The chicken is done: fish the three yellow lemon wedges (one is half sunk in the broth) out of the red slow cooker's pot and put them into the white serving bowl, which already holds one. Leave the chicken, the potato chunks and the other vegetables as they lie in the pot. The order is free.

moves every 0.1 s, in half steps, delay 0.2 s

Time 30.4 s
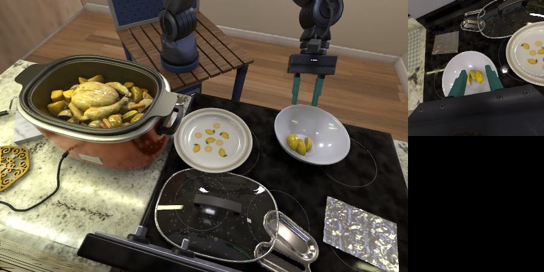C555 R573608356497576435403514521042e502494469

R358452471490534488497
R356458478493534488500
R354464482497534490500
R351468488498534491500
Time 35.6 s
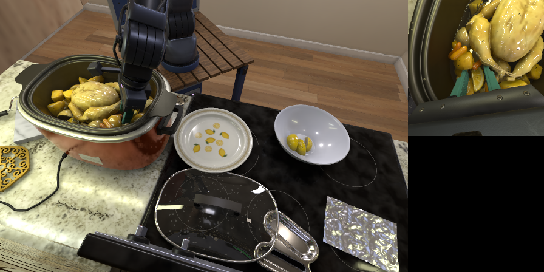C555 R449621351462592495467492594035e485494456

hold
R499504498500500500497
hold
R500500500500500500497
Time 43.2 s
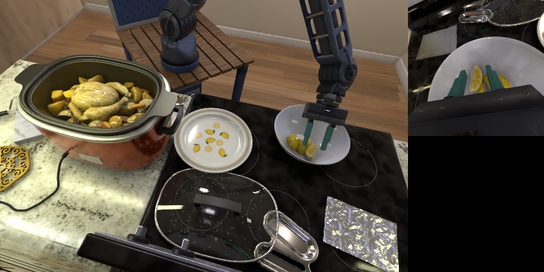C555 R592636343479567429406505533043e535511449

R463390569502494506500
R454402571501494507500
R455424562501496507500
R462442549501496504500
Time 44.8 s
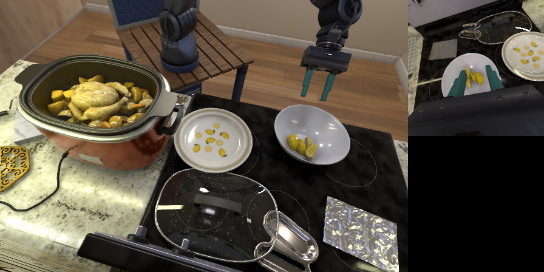C555 R582607361479567429404500528043e513497467

hold
hold
hold
hold
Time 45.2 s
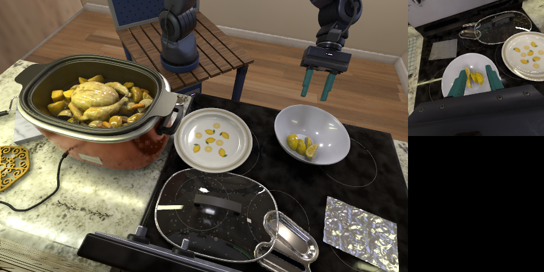C555 R582607361479567429404500528043e513497467

hold
hold
hold
hold
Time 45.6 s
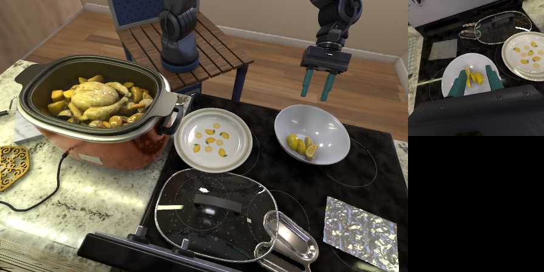C555 R582607361479567429404500528043e513497467

hold
hold
hold
hold
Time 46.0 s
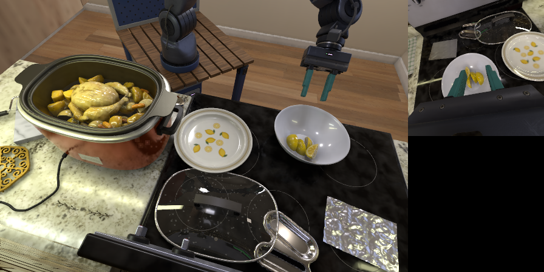C555 R582607361479567429404500528043e513497467

done
